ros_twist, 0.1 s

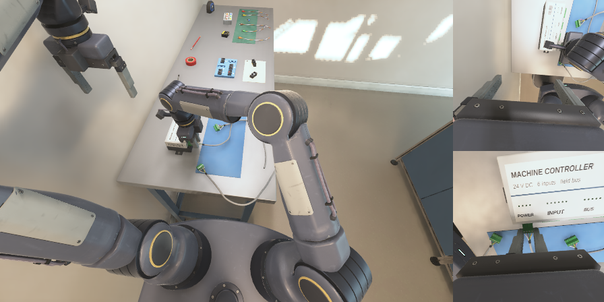R 438 179 894, 0 -14 -99, 100 -1 1, 20. L 375 346 1173, 0 0 -100, 0 -100 0, 110. Camera 42 11 1472, 54 7 -84, 13 -99 0

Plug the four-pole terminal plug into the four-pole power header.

right_twist: {linear: {x: -0.003, y: 0.020, z: 0.000}, angular: {x: 0.00, y: 0.00, z: 0.00}}
right_gripper: {position: 0.000}
left_twist: {linear: {x: 0.000, y: 0.000, z: 0.000}, angular: {x: 0.00, y: 0.00, z: 0.00}}
left_gripper: {position: 0.110}
